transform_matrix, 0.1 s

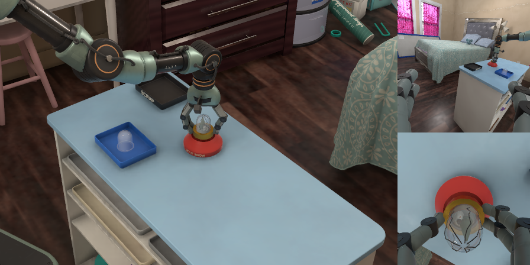R 487 -536 63, 1 0 -100, -34 94 0, 51, tips 0 -35 145, 12 33 146, -12 33 146. L 495 356 225, 39 -92 -7, -91 -39 9, 126, tips 0 75 145, 12 -74 147, -12 -74 147. Base. Camera -797 -1260 1201, 68 39 -62, 50 -86 1
right matrix: -0.941 -0.339 0.006 0.487 -0.339 0.941 -0.003 -0.536 -0.005 -0.005 -1.000 0.063; gripper: 0.051; thumb: 0.000 -0.035 0.145; index: 0.012 0.033 0.146; middle: -0.012 0.033 0.146
left matrix: 0.108 -0.915 0.390 0.495 -0.029 -0.395 -0.918 0.356 0.994 0.088 -0.069 0.225; gripper: 0.126; thumb: 0.000 0.075 0.145; index: 0.012 -0.074 0.147; middle: -0.012 -0.074 0.147
base: 0.000 0.000 0.000

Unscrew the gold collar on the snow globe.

right matrix: -0.795 -0.607 0.005 0.487 -0.607 0.795 -0.001 -0.536 -0.004 -0.004 -1.000 0.061; gripper: 0.054; thumb: 0.000 -0.037 0.145; index: 0.012 0.035 0.146; middle: -0.012 0.035 0.146
left matrix: 0.107 -0.915 0.390 0.495 -0.030 -0.395 -0.918 0.356 0.994 0.087 -0.069 0.224
